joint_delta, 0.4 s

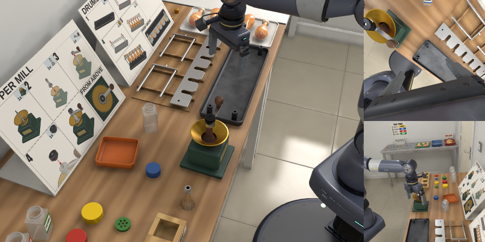R joints 68 21 71 0 86 -64, 230 -410 215, 1 -2 -100, -6 -100 2, 110. Torso joints 440. Camera 975 278 976, -46 -54 -70, -76 64 0

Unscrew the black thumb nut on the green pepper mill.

R436454526500469729500
